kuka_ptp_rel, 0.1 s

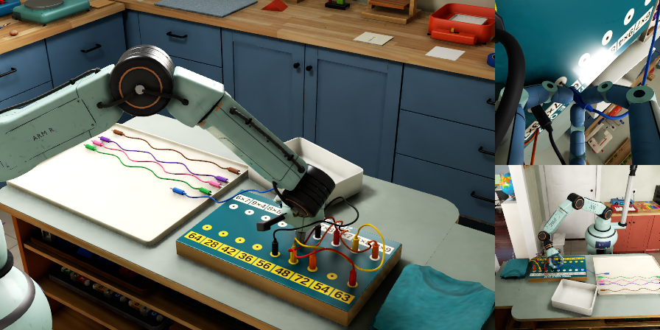R joints 53 52 76 62 63 -121, 480 -390 870, 58 40 -71, 63 33 70, 13, tips 0 -14 133, 12 7 133, -12 7 133. Torso joints 248. Base. Camera -552 -984 1669, 71 50 -49, 57 -82 -2

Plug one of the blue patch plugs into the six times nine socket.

PTP_REL {A1 -0.01, A2 0.12, A3 -0.19, A4 -0.02, A5 0.02, A6 0.06}
GRIP(0.0)
